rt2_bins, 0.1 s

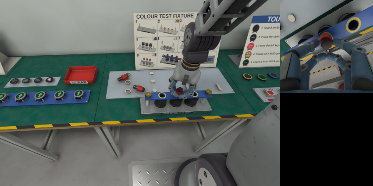R 632 -9 121, 0 0 -100, -44 -90 0, 29, tips 17 -23 147, 18 22 147, -18 7 142, -18 -7 142. Base. Head -4 51. Camera 298 185 546, 63 -4 -78, -7 -100 0

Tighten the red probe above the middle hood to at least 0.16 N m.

0 128 128 129 128 128 128 193 128 127 128 128 130 128 128 129 128 128 127 128 128 128 128 128 128
